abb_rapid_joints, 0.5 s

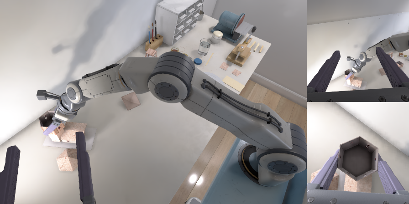R joints -19 62 67 30 19 138, 924 74 856, 48 33 -81, 56 -83 0, 69. L joints 46 -14 143 91 82 53, 615 185 1236, 80 -60 -7, -60 -80 4, 80. Torso joints 682. Camera 434 219 1530, 31 -54 -78, -80 -59 10
T_ROB_R: MoveAbsJ [-18.6,61.6,67.0,30.2,18.8,138.4], vmax, fine, tool0;
T_ROB_R: g_MoveTo 69.0;
T_ROB_L: MoveAbsJ [46.0,-14.3,143.3,91.4,81.9,53.3], vmax, fine, tool0;
T_ROB_L: g_MoveTo 80.0;
Set_torso [681.8];

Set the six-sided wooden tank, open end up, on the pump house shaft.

T_ROB_R: MoveAbsJ [-18.7,62.3,66.6,30.6,18.6,138.1], vmax, fine, tool0;
T_ROB_R: g_MoveTo 65.0;
T_ROB_L: MoveAbsJ [45.9,-14.3,143.2,91.5,81.8,53.3], vmax, fine, tool0;
